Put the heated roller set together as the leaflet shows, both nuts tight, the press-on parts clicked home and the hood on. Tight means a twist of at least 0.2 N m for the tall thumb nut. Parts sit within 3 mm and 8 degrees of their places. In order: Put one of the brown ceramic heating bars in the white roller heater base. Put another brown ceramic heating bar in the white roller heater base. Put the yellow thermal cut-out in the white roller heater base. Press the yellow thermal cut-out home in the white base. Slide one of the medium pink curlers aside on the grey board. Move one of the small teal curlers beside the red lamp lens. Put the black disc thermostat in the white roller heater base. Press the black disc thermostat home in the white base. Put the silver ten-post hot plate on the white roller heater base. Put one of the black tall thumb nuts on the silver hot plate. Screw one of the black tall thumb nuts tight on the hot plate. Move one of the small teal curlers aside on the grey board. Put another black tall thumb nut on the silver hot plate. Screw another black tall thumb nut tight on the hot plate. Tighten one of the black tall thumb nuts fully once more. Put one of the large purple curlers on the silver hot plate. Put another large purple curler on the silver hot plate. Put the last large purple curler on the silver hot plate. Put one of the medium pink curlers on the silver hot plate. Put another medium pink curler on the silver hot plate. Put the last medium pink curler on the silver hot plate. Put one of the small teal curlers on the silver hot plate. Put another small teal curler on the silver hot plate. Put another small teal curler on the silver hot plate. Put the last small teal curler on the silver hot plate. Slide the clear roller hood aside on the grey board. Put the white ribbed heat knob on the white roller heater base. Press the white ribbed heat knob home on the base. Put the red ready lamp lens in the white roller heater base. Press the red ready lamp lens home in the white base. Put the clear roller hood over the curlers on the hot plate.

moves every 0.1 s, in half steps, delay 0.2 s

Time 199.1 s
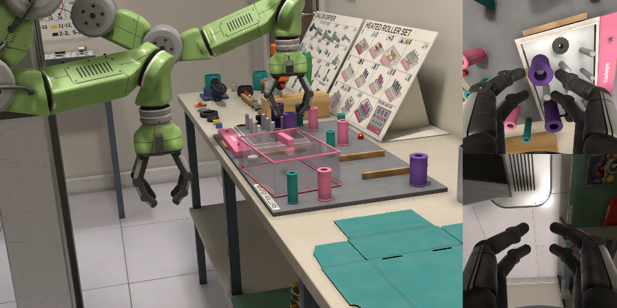C517 R463613541500600500598500519029t519477647i518523646m482523647r482477646e400545497 L532596638500600500400500505041t518529647i518471647m482474647r482526646e458551631

R556468516493494500500m500504500 L456472497i500501500r500501500
R578454523492492499500 L422480494
R587446521490492497500 L404498493
R592444518489492498500 L397512493
R595444513488490497500 L394518493
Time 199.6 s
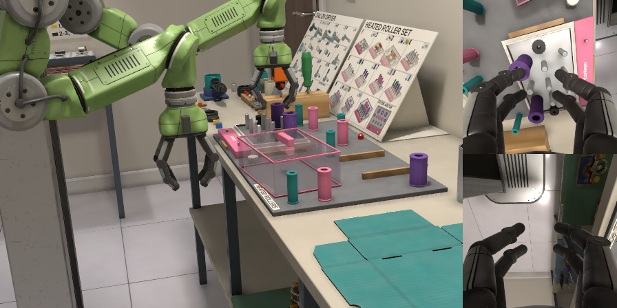C517 R478605545501600495597500523041t519472647i518528646m482528647r482472646e409554508 L521591637501600500400501505041t518528647i518472647m482472647r482528647e450550630

R597450509486488495500 L393520491
R602466505486488495500 L393520491e393498491
R606482503486490495500 L393520491
R608490503488490494500 L393520491
R610492505488488494500 L393522491
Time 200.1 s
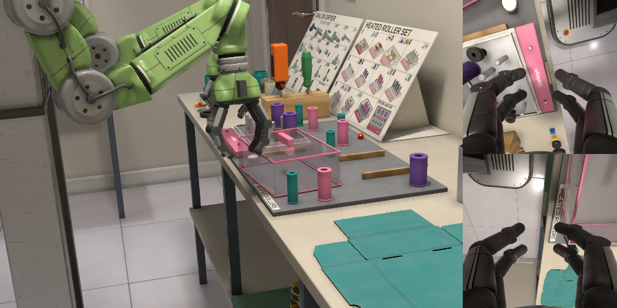C517 R508592547505598483594501533041t519472647i518529646m482529647r482472646e439558527 L489596634501600500400501505040t518528647i518472647m482472647r482528647e415553627

R608492503487488492500e551506523 L394524490e394504493
R608492503487488492500e571462530 L396528489e396510496
R611490504487488492500 L396534486
R611490504489488491500 L402538484
R611492504489486491500 L415538485
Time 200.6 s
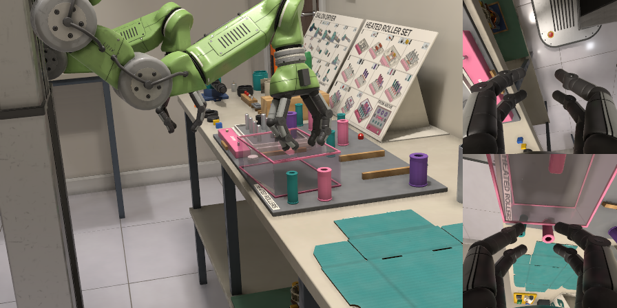C517 R535590548511596474591502542041t519472647i518529646m482529647r482472646e458555536 L463602631501600500400501505040t518528647i518472647m482472647r482528647e390553625

R611492504489486491500 L432532487
R611494504490488490500 L451522491
R608494503490490490500 L469514495
R610492502491490491500 L485506496
R608496503493488490500 Le495508511
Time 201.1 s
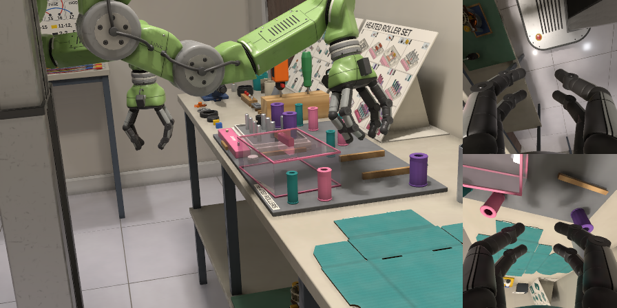C517 R569588549520591465586501552041t519472647i518529646m482529647r482472646e486550545 L444610628500600500400500505040t518528647i518472647m482472647r482528647e367543630

R591510503494490492500
R570526501494492492500
R539532499
R513528501 L497500500
R500518500
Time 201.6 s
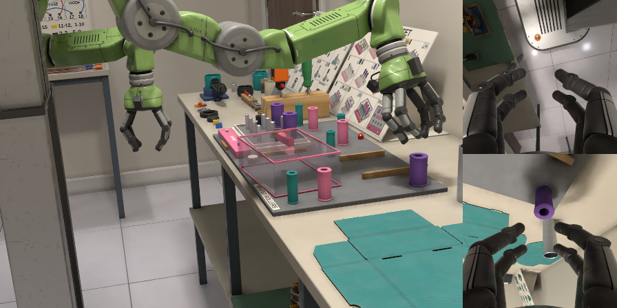C517 R590591549525589461582501557041t519472647i518529646m482529647r482472646e501544549 L444610628500600500400500505040t518528647i518472647m482472647r482528647e367543631

hold
hold
hold
hold
hold
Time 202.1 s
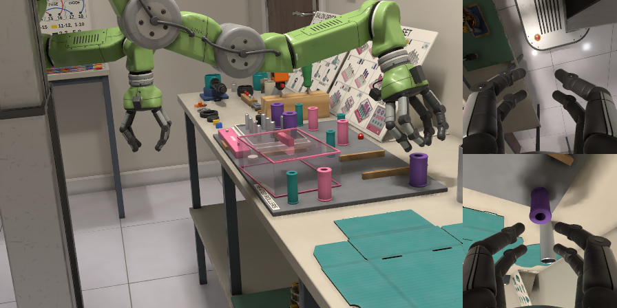C517 R591594549527588461582500557041t519472647i518529646m482529647r482472646e501545549 L444611628500600500400500505040t518528647i518472647m482472647r482528647e367543630

hold
L497502500
hold
L499500498
hold
hold
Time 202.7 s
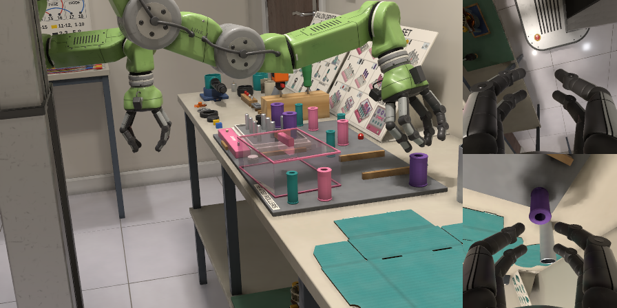C517 R591594549527588462582500557041t519472647i518529646m482529647r482472646e501545549 L444611628500600500400500505040t518528647i518472647m482472647r482528647e367543630

R500508500
R503520500
R500526500
R499524498t500504500i500497500m500497500r500503500
R499518498t500506500i500495500m500495500r500505500
